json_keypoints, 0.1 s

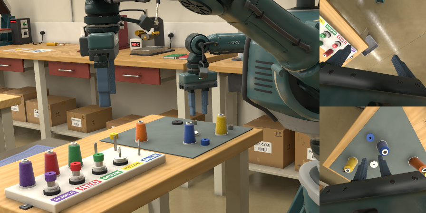R 233 -459 97, 1 0 -100, 93 37 1, 29. L 448 130 280, 0 0 -100, 0 100 0, 110. Base. Camera 339 1143 479, 1 -98 -22, -100 0 -5
{"right": {"points": [232.0, -459.0, 217.2, 210.1, -468.0, 97.0, 255.8, -449.8, 97.4]}, "left": {"points": [448.0, 129.7, 400.2, 447.9, 194.6, 280.2, 447.9, 64.6, 280.3]}, "base": [0.0, 0.0, 0.000]}

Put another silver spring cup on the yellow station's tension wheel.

{"right": {"points": [193.9, -499.8, 217.2, 171.7, -509.1, 97.1, 217.4, -490.8, 97.4]}, "left": {"points": [448.0, 129.6, 399.8, 448.0, 194.6, 279.8, 448.0, 64.6, 279.8]}}
